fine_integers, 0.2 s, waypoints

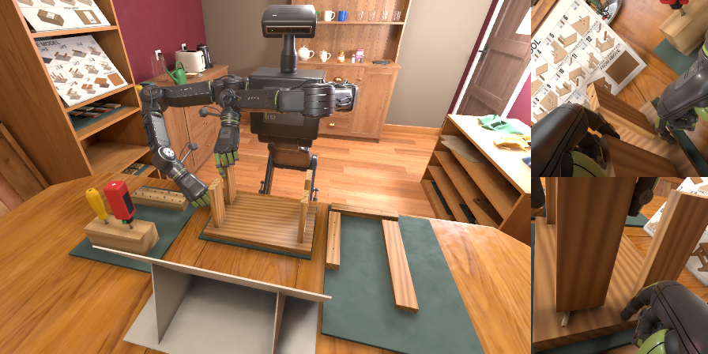R 404 -197 811, -25 35 -90, 61 78 13, 46, tips 13 6 122, 14 89 123, 7 44 74, -10 40 66, -21 39 60. L 373 -136 943, 1 14 -99, -100 -1 -2, 44, tips 15 -6 125, 15 -88 125, 7 -42 69, -10 -41 62, -22 -40 55. Base. Camera 1055 164 1397, -81 -20 -56, -24 97 0
40432,-19747,81058,-8582,-26209,-3608,4566,1328,566,12182,1403,8897,12297,653,4367,7415,-1005,4009,6587,-2138,3939,5957,37305,-13633,94337,-21524,21353,1297,4426,1465,-592,12452,1506,-8841,12530,677,-4196,6877,-962,-4057,6214,-2177,-3975,5533,0,0,0

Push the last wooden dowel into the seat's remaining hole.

40204,-19799,80376,-8558,-26112,-3294,4550,1409,551,12182,1338,8827,12277,578,4351,7336,-1010,4013,6545,-2071,3944,5903,37374,-13565,93756,-21567,21429,1490,4249,1467,-842,12452,1508,-8510,12530,613,-4381,7520,-963,-4014,6544,-2123,-3917,5827,-7,-1,-1
